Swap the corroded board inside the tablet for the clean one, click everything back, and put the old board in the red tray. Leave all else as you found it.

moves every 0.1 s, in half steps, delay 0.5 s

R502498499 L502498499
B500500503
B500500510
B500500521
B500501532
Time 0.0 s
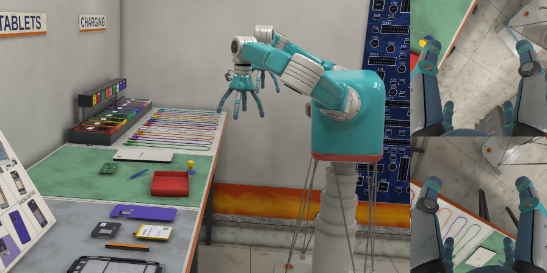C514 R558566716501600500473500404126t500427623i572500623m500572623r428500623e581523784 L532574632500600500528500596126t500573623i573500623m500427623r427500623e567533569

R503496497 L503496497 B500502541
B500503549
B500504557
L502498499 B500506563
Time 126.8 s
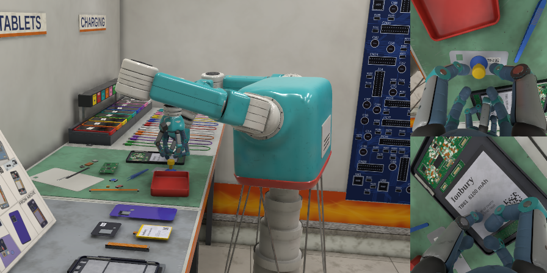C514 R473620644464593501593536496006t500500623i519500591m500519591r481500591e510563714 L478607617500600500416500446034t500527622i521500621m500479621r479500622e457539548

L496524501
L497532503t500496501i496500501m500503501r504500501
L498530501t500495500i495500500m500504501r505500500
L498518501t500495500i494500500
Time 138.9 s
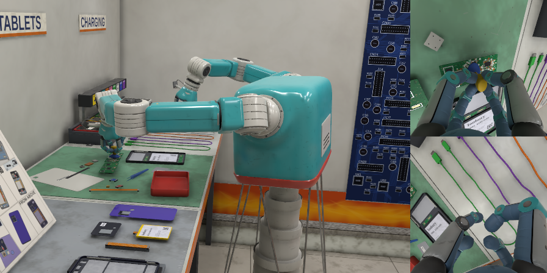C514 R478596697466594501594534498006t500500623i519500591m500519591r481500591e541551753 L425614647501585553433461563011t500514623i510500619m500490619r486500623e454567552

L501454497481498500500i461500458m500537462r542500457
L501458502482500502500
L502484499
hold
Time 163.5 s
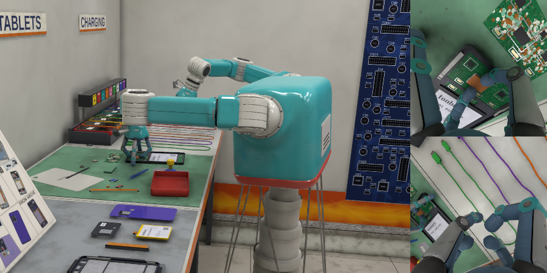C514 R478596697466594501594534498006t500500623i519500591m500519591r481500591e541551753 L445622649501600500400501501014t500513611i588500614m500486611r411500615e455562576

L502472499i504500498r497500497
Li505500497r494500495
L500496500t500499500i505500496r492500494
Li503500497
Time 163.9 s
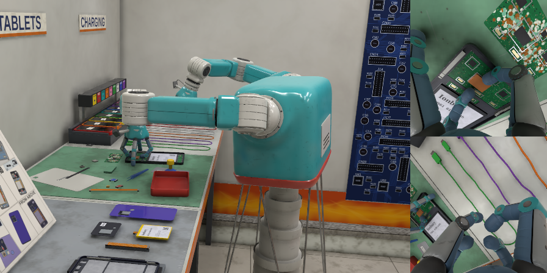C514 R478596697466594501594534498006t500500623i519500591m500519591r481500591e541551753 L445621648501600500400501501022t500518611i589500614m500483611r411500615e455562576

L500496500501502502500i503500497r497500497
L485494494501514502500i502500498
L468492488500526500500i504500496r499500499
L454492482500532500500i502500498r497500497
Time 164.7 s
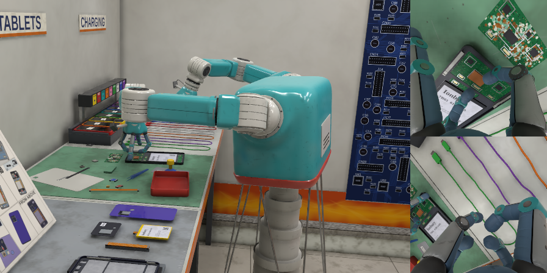C514 R478596697466594501594534498006t500500623i519500591m500519591r481500591e541551753 L441617647501600500401501511021t500517611i592500612m500482611r407500611e455560575

L442498480500532500500
L442498480501532502500
L444498479501534502500r498500498
L456498482500534500500r498500498
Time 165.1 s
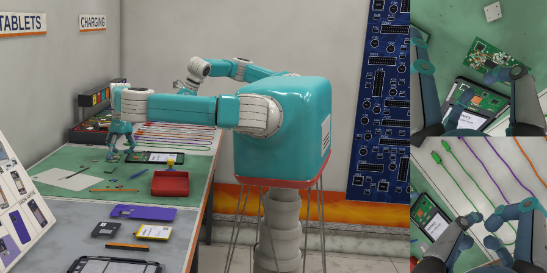C514 R478596697466594501594534498006t500500623i519500591m500519591r481500591e541551753 L428617643501600500406501535021t500517611i592500612m500482611r407500611e455560575

L468500488500530500500
L485500494501518502500r498500498
L497498499r498500498
hold
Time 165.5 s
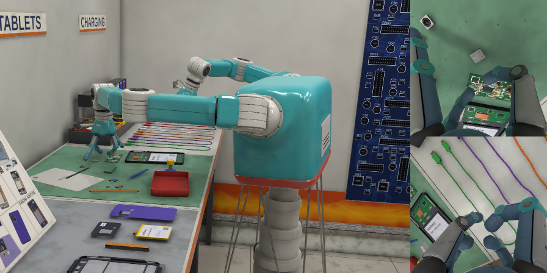C514 R478596697466594501594534498006t500500623i519500591m500519591r481500591e541551753 L415617639501600501418501557021t500517611i592500612m500482611r408500612e455561578

L502498499500500500500
hold
L502500499r496500497
L500510500
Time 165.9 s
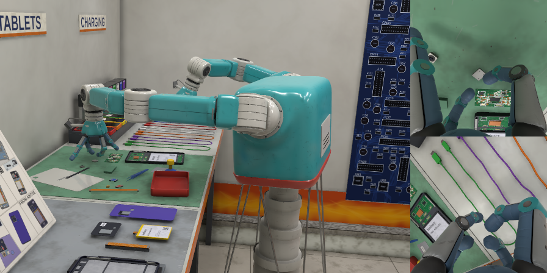C514 R478596697466594501594534498006t500500623i519500591m500519591r481500591e541551753 L411618637501600501427500568021t500517611i592500612m500482611r409500613e456561580

L498522501
L498522501r497500497
L500514500r497500497
L502508499r497500497
L502504499r498500498
Li500500501
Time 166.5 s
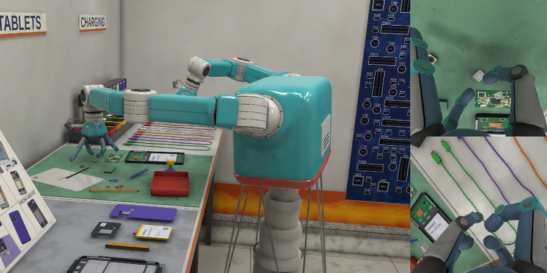C514 R478596697466594501594534498006t500500623i519500591m500519591r481500591e541551753 L411620637501600500427501568021t500517611i592500612m500482611r408500612e456563581

Li499500500
Lt500495500i503500497m500505500r496500497
hold
Lt500495500m500505500
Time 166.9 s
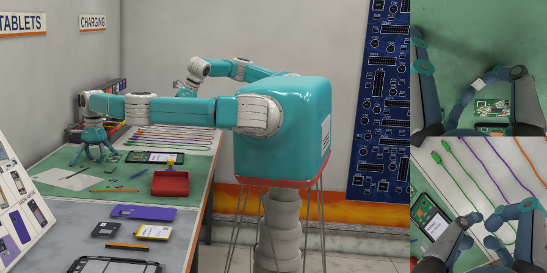C514 R478596697466594501594534498006t500500623i519500591m500519591r481500591e541551753 L410623638501600501427500568021t500517611i593500612m500482611r407500612e456564581

hold
Lt500499499i499500501m500503498r499500499
Li497500503r501500501
L501492497i496500503
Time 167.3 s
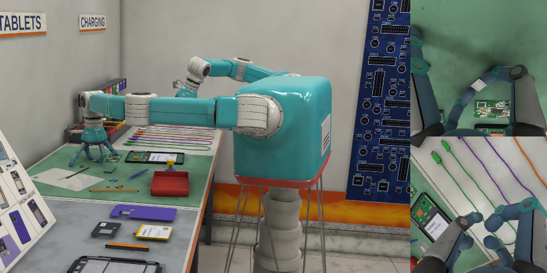C514 R478596697466594501594534498006t500500623i519500591m500519591r481500591e541551753 L410624638501600501427500568018t500515611i594500610m500484611r407500611e456564581

L502480499i495500504r502500501
L502476499t500498499
Li497500503r501500501
Lr503500502
L500496500r504500503
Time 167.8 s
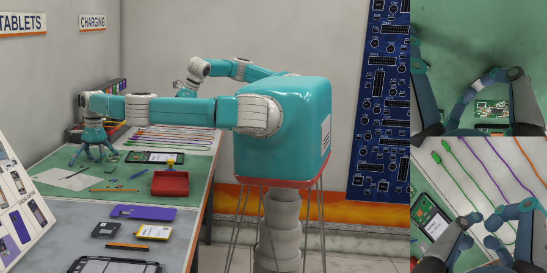C514 R478596697466594501594534498006t500500623i519500591m500519591r481500591e541551753 L410623637501600500427501568013t500513611i594500611m500487611r407500611e456564581

Li501500499r502500502
Lr502500501
L508490504500510500500
L521480512500524500500i503500498m500502499r500500499
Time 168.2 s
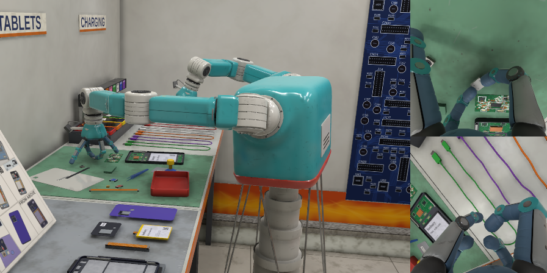C514 R478596697466594501594534498006t500500623i519500591m500519591r481500591e541551753 L410621637501600500427501568013t500513611i590500614m500487611r408500612e456563581

L536476524500532500500r499500500
L549482532502536499500
L557490537502536499500
L560494539500536500500r499500499
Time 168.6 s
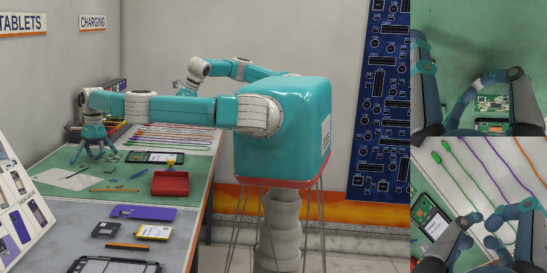C514 R478596697466594501594534498006t500500623i519500591m500519591r481500591e541551753 L411620638501600500429501570013t500513611i589500615m500487611r412500615e456562581

L562496540499536498500i501500499r497500498
L562496540501536497500
L560496539502536499500
L560498539502536499500
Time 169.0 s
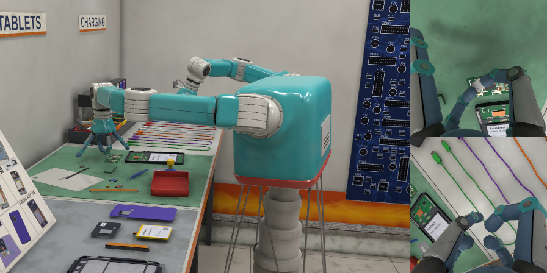C514 R478596697466594501594534498006t500500623i519500591m500519591r481500591e541551753 L420617644501600501449500586013t500513611i591500613m500486611r410500614e456560580

L552502535502536499500
L539506527500536500500
L524504515500528500500
L511500507
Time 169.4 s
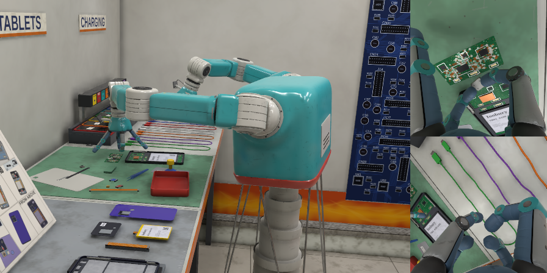C514 R478596697466594501594534498006t500500623i519500591m500519591r481500591e541551753 L434617653502600501475500597013t500513611i590500613m500486611r409500613e457560583

L504498501
L502498499500500500500
hold
hold
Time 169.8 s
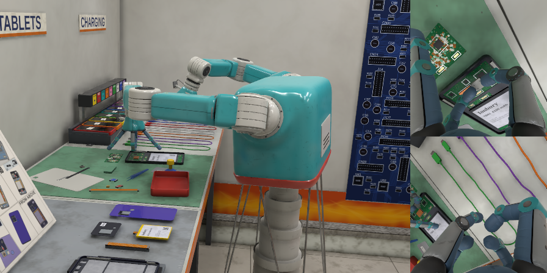C514 R478596697466594501594534498006t500500623i519500591m500519591r481500591e541551753 L443618659503600500500500600013t500513611i590500614m500486611r409500613e458561587

L497508499
L495516498
L497516499
L500510500
L502510499
L501510497
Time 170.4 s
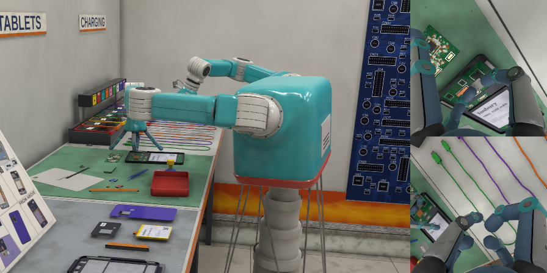C514 R478596697466594501594534498006t500500623i519500591m500519591r481500591e541551753 L443618659503600500502500600013t500513611i590500614m500486611r409500613e458562588

L501508497
Lt500499499i501500499m500501500
L501504497t500499500r499500500
Lt500501500i500500501m500499500r501500500
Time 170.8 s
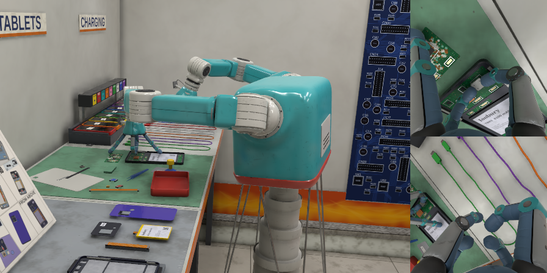C514 R478596697466594501594534498006t500500623i519500591m500519591r481500591e541551753 L442622659503600500502500600013t500513611i590500614m500486611r409500613e458563588

L501502497t500502500m500498500
Lt500503500m500497500r501500501
Lm500498500
L502498499t500502501
L502484499t500502501i500500501
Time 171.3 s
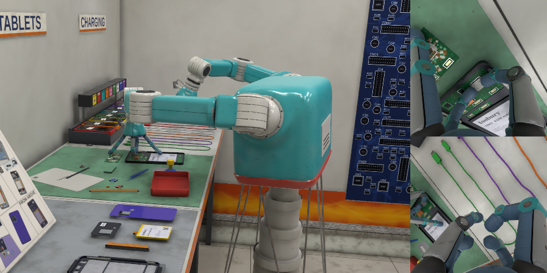C514 R478596697466594501594534498006t500500623i519500591m500519591r481500591e541551753 L442622659503600501502499600013t500513611i590500614m500486611r408500612e458564588

L502468499i499500501
L502472499r499500499
L502486499i503500497r497500497
Li505500496r496500496
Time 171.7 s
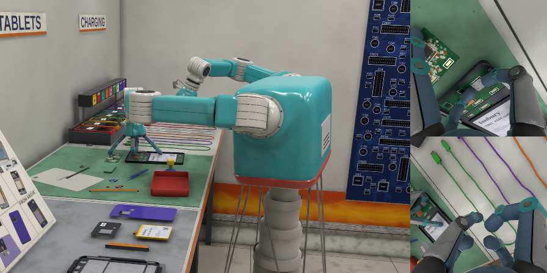C514 R478596697466594501594534498006t500500623i519500591m500519591r481500591e541551753 L442623659503600501502499600017t500515610i591500613m500484611r408500612e458563588

Lr497500497
L501496496i504500497r495500495
L497492472t500497498i499500500m500504498r496500496
L494490445500498500500t500499500i501500499m500500501r495500495
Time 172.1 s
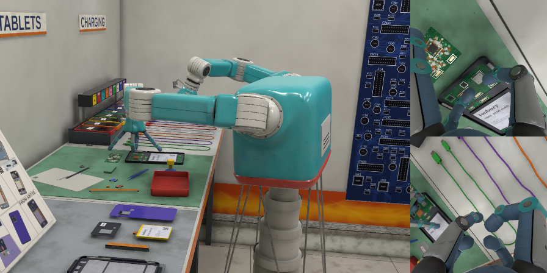C514 R478596697466594501594534498006t500500623i519500591m500519591r481500591e541551753 L442618659503600500502500600019t500516611i590500614m500484611r409500613e458561588

L490490421500496500500t500498499i500500499m500503499r496500496
L486494405t500501501i502500498m500499501r497500497
L486496399500498500500r497500497
L486498399500496500500
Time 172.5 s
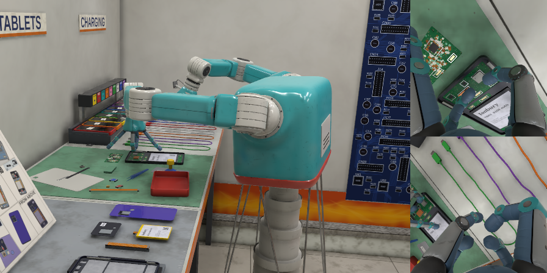C514 R478596697466594501594534498006t500500623i519500591m500519591r481500591e541551753 L442618658503600500502500600019t500516611i596500609m500484611r409500613e457561585

L486498399
L486498399498498501500
L486496399498496501500
L486496399
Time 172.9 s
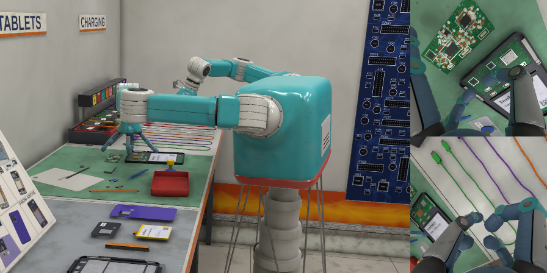C514 R478596697466594501594534498006t500500623i519500591m500519591r481500591e541551753 L439617640502600501500499600016t500515610i595500609m500486610r409500613e453560565

L486496399500498500500
L484498400500496500500
L486498399
L487498401500498500500
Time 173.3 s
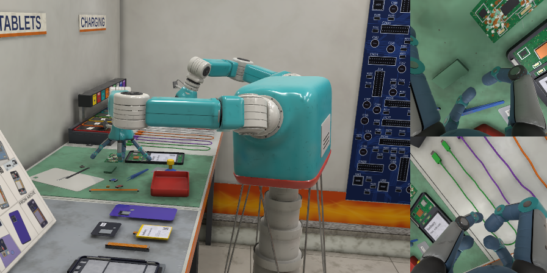C514 R478596697466594501594534498006t500500623i519500591m500519591r481500591e541551753 L435617618502600500497500600017t500516611i596500608m500485611r409500613e455559544

L487496401498496501500
L488498403
L490500421500498500500
L491502444501498502500
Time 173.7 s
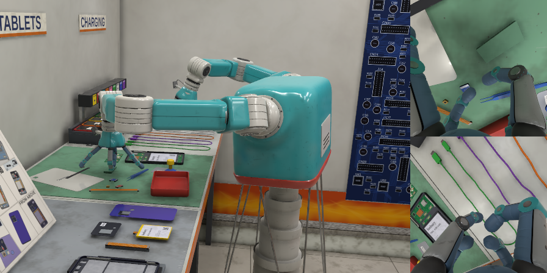C514 R478596697466594501594534498006t500500623i519500591m500519591r481500591e541551753 L431617596502600501494499600017t500516611i596500608m500485611r409500613e461557526

L496500470
L499498492500498500500
hold
hold
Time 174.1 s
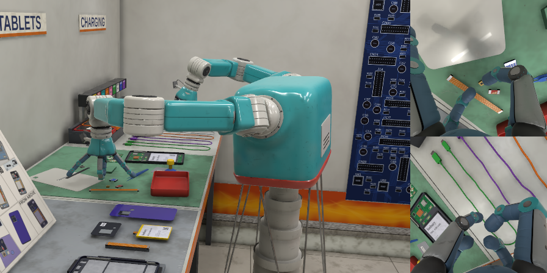C514 R478596697466594501594534498006t500500623i519500591m500519591r481500591e541551753 L428617574502600500492500600017t500516611i596500608m500485611r409500613e469554513

L498510501500498500500
L494524502500496500500
L496524501
L500514500e495502504
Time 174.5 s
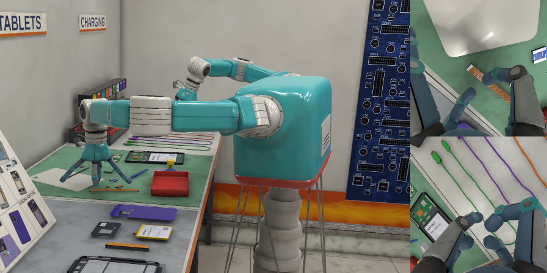C514 R478596697466594501594534498006t500500623i519500591m500519591r481500591e541551753 L427618569501600501491499600017t500516611i596500608m500485611r409500613e470554511

L502508499e497500503
L500504500e498500501
Lr496500496
Lr496500496
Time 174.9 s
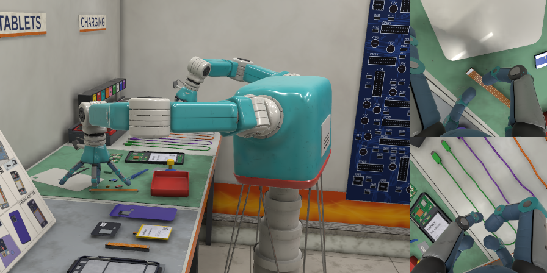C514 R478596697466594501594534498006t500500623i519500591m500519591r481500591e541551753 L426621569502600501489499599017t500516611i596500608m500485611r409500613e470556512

Lr496500496
Lt500495500m500504500
hold
Lm500505500r497500497
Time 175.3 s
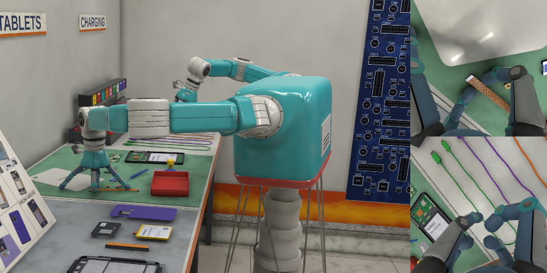C514 R478596697466594501594534498006t500500623i519500591m500519591r481500591e541551753 L426623569502600501489499599017t500516611i596500608m500485611r408500612e469555512

Lt500496500m500505500
L502498499t500496500m500505500
Lt500499499i500500501m500502498
Li498500502r499500499
Li497500503m500503497r499500500
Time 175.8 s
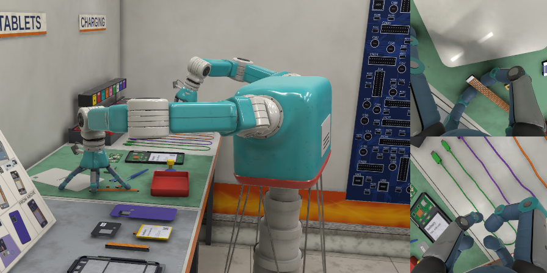C514 R478596697466594501594534498006t500500623i519500591m500519591r481500591e541551753 L426624569502600501489499599011t500512611i596500608m500488611r407500611e469555512

L502492499t500499499i495500504r501500500
L502480499t500499500i495500504r501500501
L502476499m500502500r502500502
Li496500503r504500503
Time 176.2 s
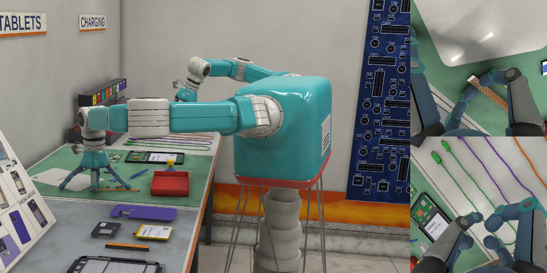C514 R478596697466594501594534498006t500500623i519500591m500519591r481500591e541551753 L426623569502600501489499599008t500510611i596500608m500489611r407500611e469555512

Lr502500501
hold
Lr501500501
L504486511
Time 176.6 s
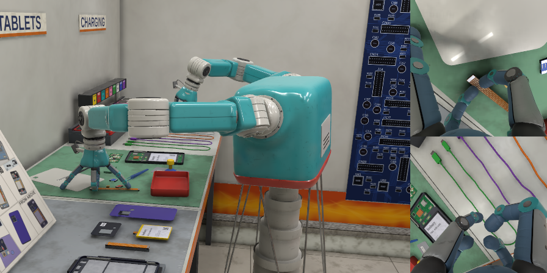C514 R478596697466594501594534498006t500500623i519500591m500519591r481500591e541551753 L426621569502600501489500599007t500510610i591500612m500490610r407500612e470554512

L510468535500502500500
L518464564500504500500r501500500
L526478586500504500500i501500500r498500498
L530490598499504498500r498500498
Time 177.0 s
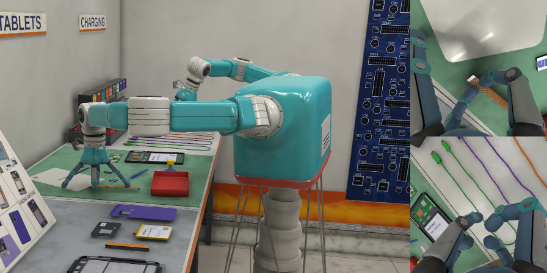C514 R478596697466594501594534498006t500500623i519500591m500519591r481500591e541551753 L426620569501600501489500599007t500510611i589500615m500490611r410500613e470554512

L531496601499504498500r501500500
L530498604502504499500i502500499r501500501
L531498601502504499500i503500498e468508579
L531498601e472506584
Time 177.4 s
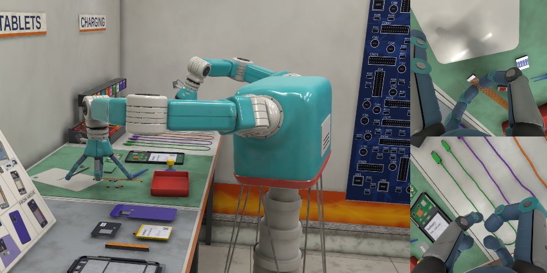C514 R478596697466594501594534498006t500500623i519500591m500519591r481500591e541551753 L429615579501600500491500600007t500510611i588500615m500490611r411500614e465554518

L531496601500504500500e477506586
L531496601502504499500e481506593
L531496601502504499500
L531498601501504497500
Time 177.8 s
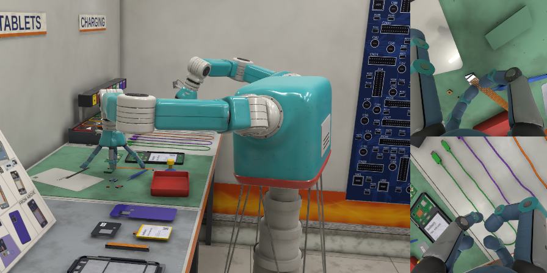C514 R478596697466594501594534498006t500500623i519500591m500519591r481500591e541551753 L435615602503600501494500600007t500510611i590500614m500490611r410500613e457557535

L529498602
L531498601500504500500
L530498600
L526504588502504499500
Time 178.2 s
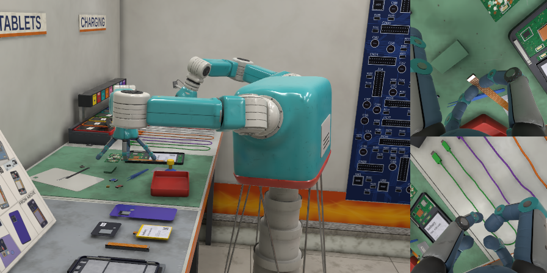C514 R478596697466594501594534498006t500500623i519500591m500519591r481500591e541551753 L442615624503600500497500600007t500510611i592500612m500490611r410500614e453558555

L522516569502504499500
L514516542
L506506517500502500500
hold
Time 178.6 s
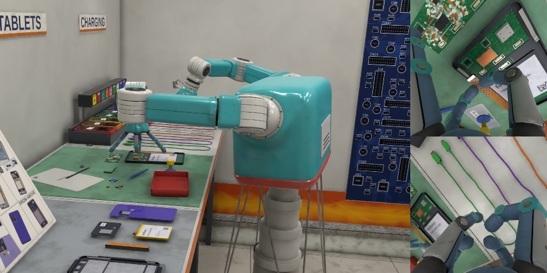C514 R478596697466594501594534498006t500500623i519500591m500519591r481500591e541551753 L449615647504600500500500600007t500510611i592500612m500490611r410500614e455559577

hold
hold
L500508500
L500518500501498502500
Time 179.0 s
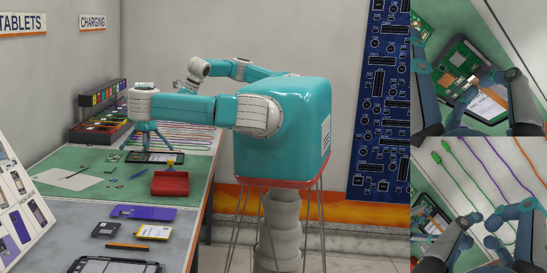C514 R478596697466594501594534498006t500500623i519500591m500519591r481500591e541551753 L453618660505600500502500600007t500510611i592500612m500490611r410500614e458561587

L500518500
L500510500
L502506499
L502504499
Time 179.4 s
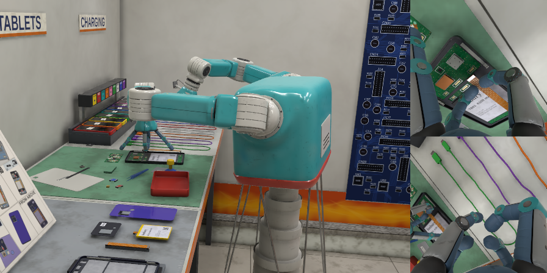C514 R478596697466594501594534498006t500500623i519500591m500519591r481500591e541551753 L453619660505600500502500600007t500510611i592500612m500490611r410500614e458562587

hold
Lt500499500m500501499
Lm500501500
L502500499t500501500m500499500
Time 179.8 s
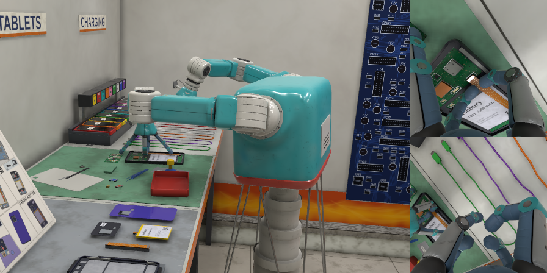C514 R478596697466594501594534498006t500500623i519500591m500519591r481500591e541551753 L453622660504600500501499600007t500510611i592500612m500490611r410500614e458563587

Lt500503500m500498500
Lm500497500
hold
L501496497t500502501
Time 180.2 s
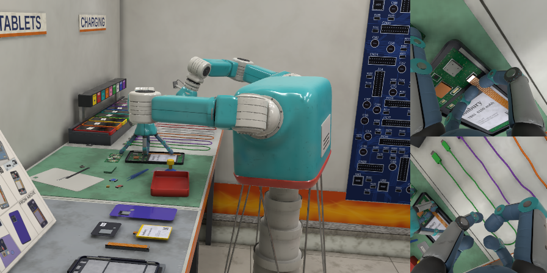C514 R478596697466594501594534498006t500500623i519500591m500519591r481500591e541551753 L453622660504600501502499600007t500510611i592500612m500490610r410500614e458563587

L501486497t500502501m500498501
L499476498m500498501
L500480500
L503490501t500499500
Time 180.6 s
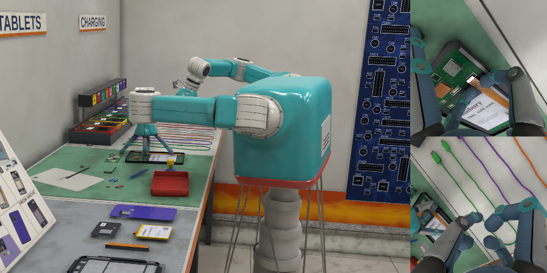C514 R478596697466594501594534498006t500500623i519500591m500519591r481500591e541551753 L453622660505600500501499600010t500512610i592500612m500489610r410500614e458563587

Lt500499500
hold
Lt500496500i504500497m500499501r494500495
Lt500495500
